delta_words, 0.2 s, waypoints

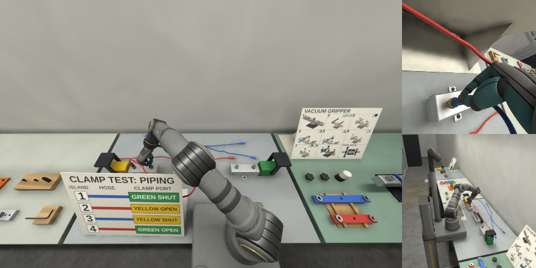R -260 598 328, -2 100 3, -76 0 -65, 0, tips 14 32 104, 15 40 103, 5 36 58. Base. Camera 701, 0 75 66, 100 0 0

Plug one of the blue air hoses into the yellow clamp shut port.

R left 1 down 2 away 1 tipaway 0 open 1t498501501i499503502m500500505 B500500500
